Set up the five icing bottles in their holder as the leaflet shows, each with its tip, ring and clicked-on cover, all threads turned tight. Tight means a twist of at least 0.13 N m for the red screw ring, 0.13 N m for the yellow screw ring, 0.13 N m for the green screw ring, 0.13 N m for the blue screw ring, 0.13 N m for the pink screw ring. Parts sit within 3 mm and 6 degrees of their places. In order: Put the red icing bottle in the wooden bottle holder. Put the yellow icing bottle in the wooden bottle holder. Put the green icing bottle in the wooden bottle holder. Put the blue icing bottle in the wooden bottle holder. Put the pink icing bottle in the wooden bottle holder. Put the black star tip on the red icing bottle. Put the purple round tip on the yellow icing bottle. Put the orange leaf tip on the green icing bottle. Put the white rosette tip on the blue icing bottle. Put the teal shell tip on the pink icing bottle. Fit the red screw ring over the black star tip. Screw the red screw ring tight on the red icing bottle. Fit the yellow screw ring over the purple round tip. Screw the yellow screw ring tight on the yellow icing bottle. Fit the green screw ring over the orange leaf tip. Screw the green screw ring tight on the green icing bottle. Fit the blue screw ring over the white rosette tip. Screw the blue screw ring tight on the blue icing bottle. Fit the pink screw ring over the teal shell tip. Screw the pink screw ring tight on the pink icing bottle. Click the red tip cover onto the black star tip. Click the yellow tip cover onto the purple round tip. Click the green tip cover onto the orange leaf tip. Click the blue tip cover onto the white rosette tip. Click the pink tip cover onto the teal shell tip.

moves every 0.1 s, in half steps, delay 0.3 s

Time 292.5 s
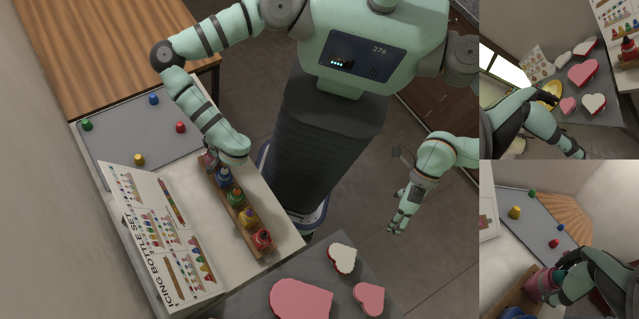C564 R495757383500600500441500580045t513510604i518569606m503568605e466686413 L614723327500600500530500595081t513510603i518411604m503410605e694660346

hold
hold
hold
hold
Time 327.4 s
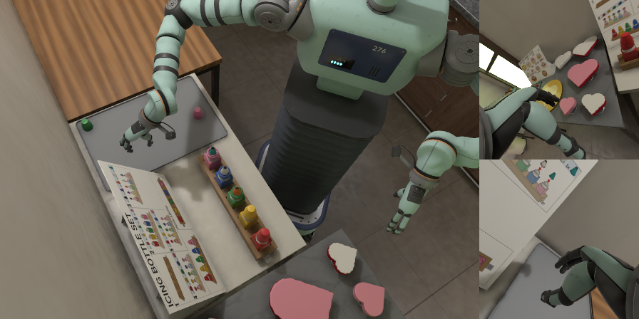C564 R437757387501600500404501471045t513510605i518568605m503568606e469699467 L614723327500600500530500595081t513510603i518411604m503410605e694660346

R413514555500532502500
R413514553502532502500
R411514553502532502500
R413514553500532502500
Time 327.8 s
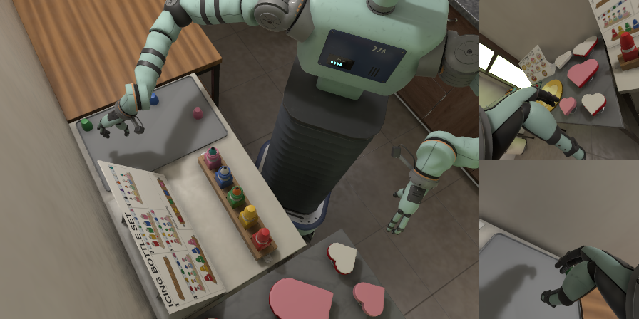C564 R417760399501600500400501496045t513510605i518568605m503568606e468698468 L614723327500600500530500595081t513510603i518411604m503410605e694660346

R419514551500530502500
R432516542500524502500
R452520529500518502500
R475518516502510502500
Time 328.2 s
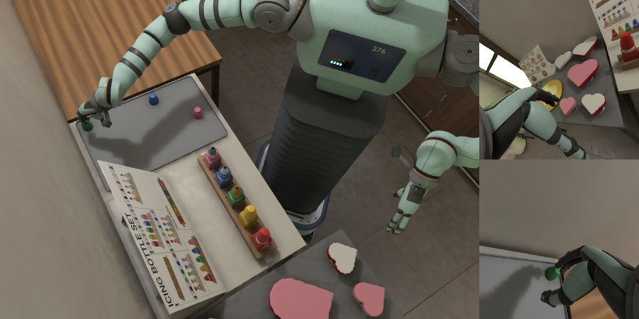C564 R397764411501600500402501520045t513510605i518568605m503568606e467700462 L614723327500600500530500595081t513510603i518411604m503410605e694660346

R492506504
R502498500500500502500
R504496500
hold
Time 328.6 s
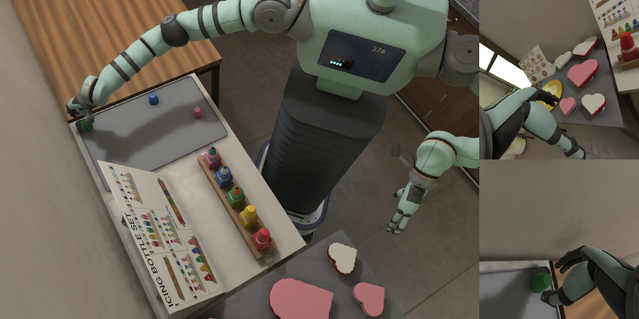C564 R387769417501600500405501531045t513510605i518568605m503568606e467702453 L614723327500600500530500595081t513510603i518411604m503410605e694660346

hold
hold
R504496500
hold
R504496500
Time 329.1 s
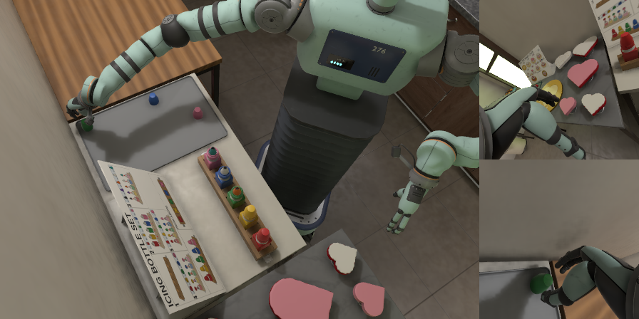C564 R387769417500600500405500531045t513510605i518568605m503568606e467702453 L614723327500600500530500595081t513510603i518411604m503410605e694660346

hold
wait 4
R500514500
R498532498
R498536498
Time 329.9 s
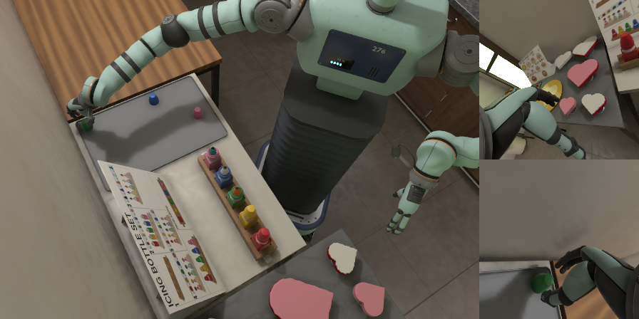C564 R387769417500600500405500531045t513510605i518568605m503568606e467702453 L614723327500600500530500595081t513510603i518411604m503410605e694660346

R500534500500500502500
R502524500
R502512500
R502502502
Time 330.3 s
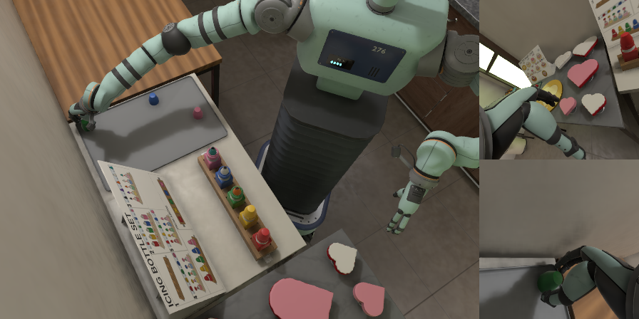C564 R387776416501600500405500531045t513510605i518568605m503568606e468705448 L614723327500600500530500595081t513510603i518411604m503410605e694660346

hold
hold
hold
hold
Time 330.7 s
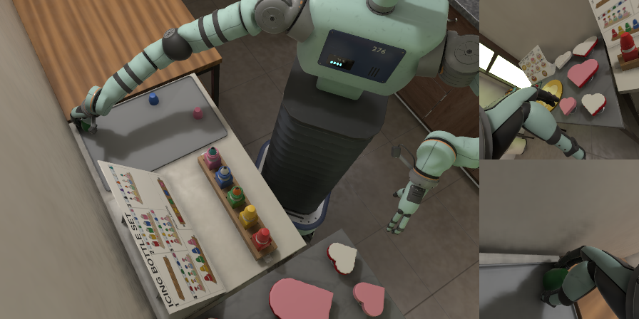C564 R387779416500600500405500531045t513510605i518568605m503568606e468706444 L614723327500600500530500595081t513510603i518411604m503410605e694660346

Rt500503500i499497500m500497500
Rt500508500i499492500m500491500
Rt500512500i500488500m500488500
Rt500511500i500489500m500492500
Rt500507499i500495499m500498499
Rt501518494i499490496m501495497
Rt503529489i499484494m501491496
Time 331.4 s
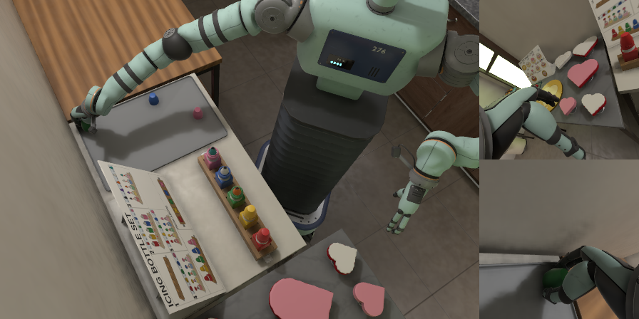C564 R387779416500600500405500531031t513517605i518561606m503560606e468706444 L614723327500600500530500595081t513510603i518411604m503410605e694660346

Ri499483494
R504492500t503528490i499481494m500488496
R508470500
R514450495498496500500
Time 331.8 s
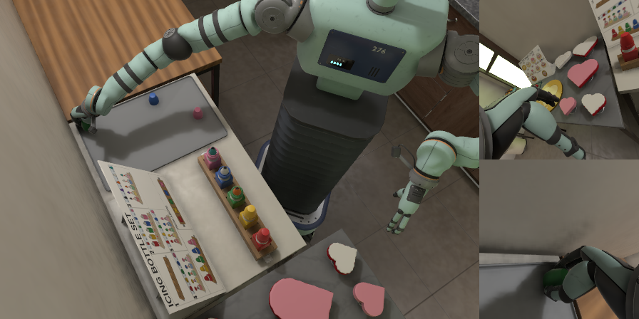C564 R387779416500600500405500531026t513520604i518559605m504559605e468706444 L614723327500600500530500595081t513510603i518411604m503410605e694660346

R535450484498488500500
R558458472500480500500e500480564
R578466463500472500500e502478562
R592472456500468498500e505482554
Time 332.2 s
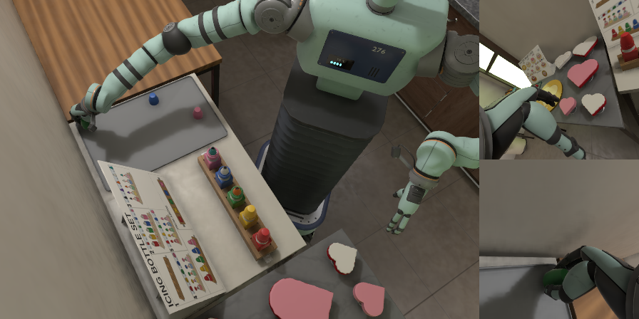C564 R388774415500600500405500530025t513520604i517558605m503558605e468705450 L614723327500600500530500595081t513510603i518411604m503410605e694660346

R595474454500468498500e505486542
R593474454500468498500e504486534
R593474454500468498500e501488524
R593474454500468498500
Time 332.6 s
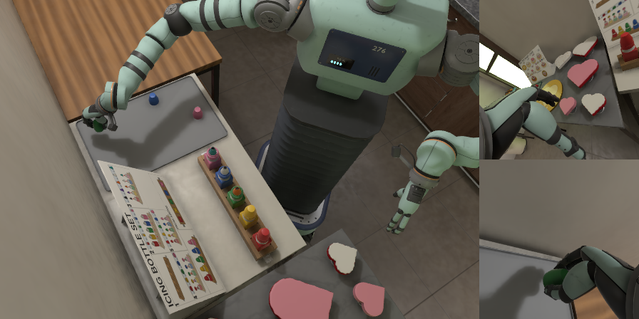C564 R403767407499600500401499511025t513520604i517558605m503558605e468701464 L614723327500600500530500595081t513510603i518411604m503410605e694660346

R594474456500468498500
R593474454500466498500
R593474454500466498500
R595474454500468498500t501528490m501490497
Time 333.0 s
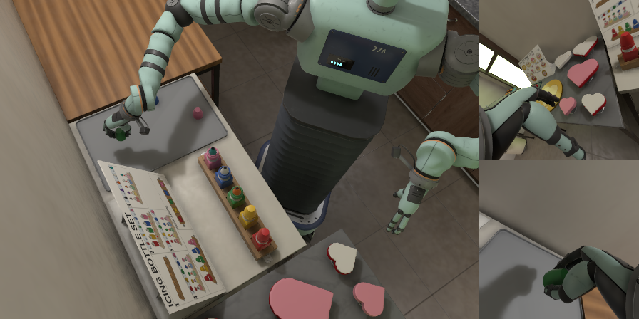C564 R424762397499600500401499487025t513520604i517558605m503558605e469698469 L614723327500600500530500595081t513510603i518411604m503410605e694660346

R595474454500468498500
R593472454498466498500e495502480
R593474454500466498500
R593474454500468498500
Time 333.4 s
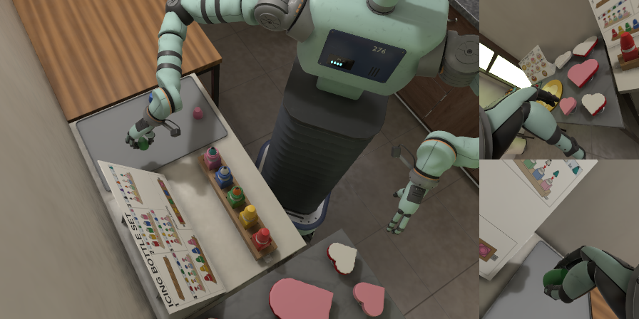C564 R444757387499600500407499463025t513520604i517558605m503558605e469699469 L614723327500600500530500595081t513510603i518411604m503410605e694660346

R593474454500468498500
R593472454500466498500
R593472454500466498500
R593474454500468498500
